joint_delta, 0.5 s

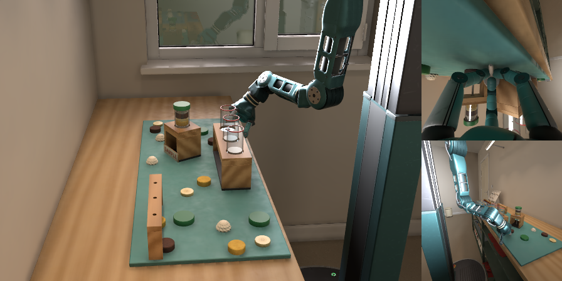R joints 63 0 90 37 -67 -163, 363 -193 31, 52 56 -64, -43 82 38, 6, tips 0 -12 152, 9 5 151, -9 5 150. Torso joints 787. Base. Camera 599 1333 703, -10 -91 -40, -99 11 0

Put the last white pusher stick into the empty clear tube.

R564505498508469467495t500503498i498498498m502499500 B500500500
